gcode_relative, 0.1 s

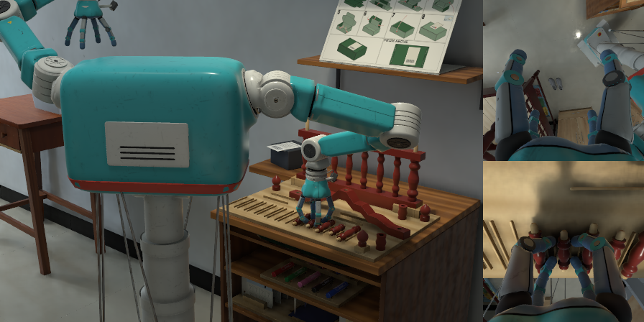R 239 -384 30, 0 0 -100, -99 -17 0, 36, tips 0 -25 123, 25 0 123, 0 25 123, -24 0 122. L 439 312 505, 0 0 -100, 0 -100 0, 126, tips 0 73 123, 73 0 123, 0 -73 123, -73 0 123. Base. Camera -1501 -368 746, 95 11 -30, 11 -99 -1

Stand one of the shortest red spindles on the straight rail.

T1 G91 G1 X0.0 Y0.0 Z0.0 A0.0 B0.0 C0.0 S30.8
T1 M100 (thumb) 0.0 5.0 0.3
T1 M100 (index) -4.4 0.0 0.0
T1 M100 (middle) 0.0 -4.5 0.1
T1 M100 (ring) 3.1 0.0 0.4
